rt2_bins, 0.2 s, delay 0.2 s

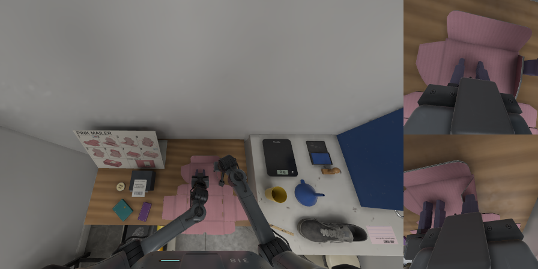R 340 -107 851, 2 6 -100, -1 -100 -6, 0. L 325 8 821, 62 -1 -79, -1 -100 0, 30. Base. Head 0 69. Camera 216 0 1747, 36 0 -93, 0 -100 0

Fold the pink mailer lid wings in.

0 128 133 118 136 129 128 254 128 128 128 128 128 128 174 128 128 128 128 128
